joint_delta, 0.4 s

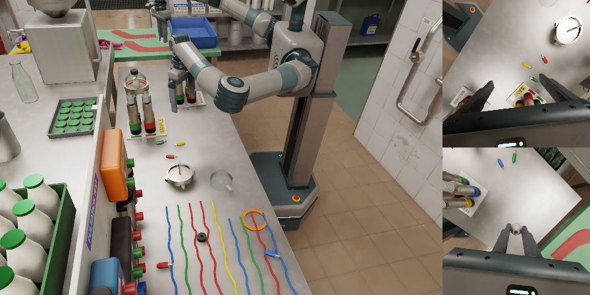R joints 111 45 -101 72 -78 98 -12, 693 -403 259, 0 0 -100, 62 -78 0, 31. L joints 98 43 -84 107 99 -99 33, 573 219 206, 0 -1 -100, 53 85 -1, 128. Torso joints 600. Base. Camera 531 1359 888, -9 -77 -64, -100 9 4

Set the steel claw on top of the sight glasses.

R500499500499500501500495 L468640486467454509326500 B500500500
